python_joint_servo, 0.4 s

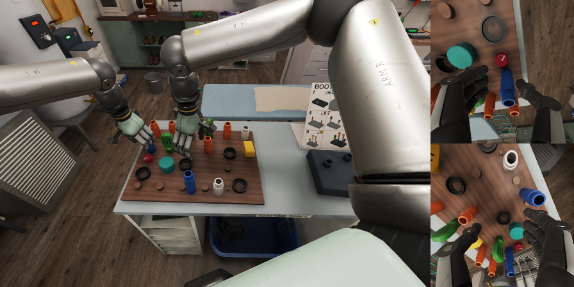R joints 121 17 -120 97 -67 27 38, 538 -89 1039, -1 -1 -100, -64 77 0, 76, tips 0 -48 145, 23 46 146, 0 46 146, -23 46 147. L joints 109 13 -122 71 -62 23 20, 670 98 986, 11 -9 -99, 64 77 0, 49, tips 0 34 145, 23 -33 146, 0 -33 146, -23 -33 146. Torso joints 750. Base. Camera 132 -26 1476, 64 -23 -73, -33 -94 0
right.servo_j([2.118, 0.303, -2.092, 1.701, -1.175, 0.473, 0.662])
right.gripper.move(0.076)
right.move_thumb(0.000, -0.048, 0.145)
right.move_index(0.023, 0.046, 0.146)
right.move_middle(0.000, 0.046, 0.146)
right.move_ring(-0.023, 0.046, 0.147)
left.servo_j([1.902, 0.235, -2.127, 1.235, -1.076, 0.405, 0.356])
left.gripper.move(0.049)
left.move_thumb(0.000, 0.034, 0.145)
left.move_index(0.023, -0.033, 0.146)
left.move_middle(0.000, -0.033, 0.146)
left.move_ring(-0.023, -0.033, 0.146)
torso.move(0.750)
base.move(0.000, 0.000, 0.000)

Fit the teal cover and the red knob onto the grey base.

right.servo_j([2.118, 0.302, -2.092, 1.699, -1.175, 0.474, 0.661])
right.gripper.move(0.077)
right.move_middle(0.000, 0.047, 0.146)
right.move_ring(-0.023, 0.046, 0.146)
left.servo_j([1.876, 0.244, -2.114, 1.221, -1.073, 0.403, 0.393])
left.move_thumb(0.000, 0.034, 0.144)
left.move_middle(0.000, -0.032, 0.146)
left.move_ring(-0.023, -0.032, 0.146)
